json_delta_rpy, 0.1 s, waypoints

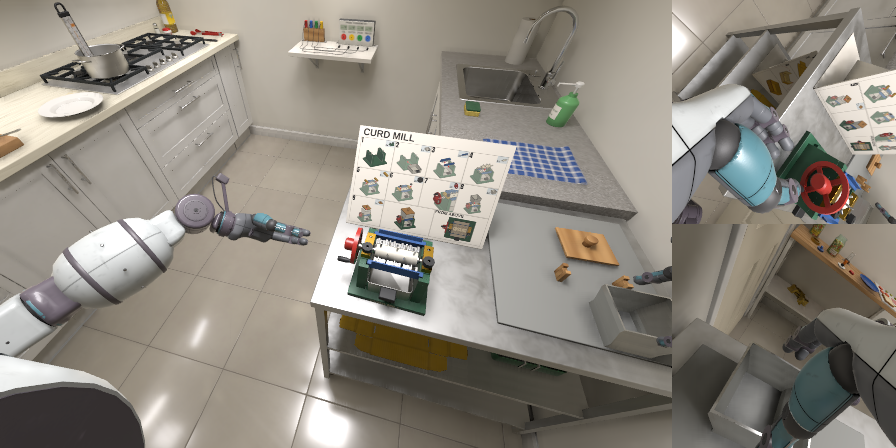R 458 -614 1001, 0 1 -100, -99 12 0, 119, tips 22 -13 152, 34 130 154, 9 131 154. L 535 179 995, -11 -99 -1, -50 5 86, 38, tips 21 -29 153, 34 -87 155, 9 -87 155. Base. Camera 106 12 1546, 65 11 -75, 16 -99 0

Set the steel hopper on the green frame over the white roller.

{"right": {"position": {"x": -1.7, "y": -2.3, "z": -14.0}, "rotation": {"roll": -0.3, "pitch": 0.0, "yaw": -0.1}, "thumb": {"thumb_x": -0.8, "thumb_y": 0.9, "thumb_z": 0.0}, "index": {"index_x": -0.1, "index_y": -0.3, "index_z": -0.2}, "middle": {"middle_x": 0.0, "middle_y": 0.2, "middle_z": 0.0}}, "left": {"position": {"x": -0.6, "y": 0.4, "z": -0.8}, "rotation": {"roll": -0.1, "pitch": 0.0, "yaw": -0.8}, "thumb": {"thumb_x": 0.1, "thumb_y": 0.7, "thumb_z": 0.6}, "middle": {"middle_x": -0.9, "middle_y": 0.1, "middle_z": 0.0}}, "base": {"forward": 0.5, "left": 0.1, "turn_left": 0.0}}
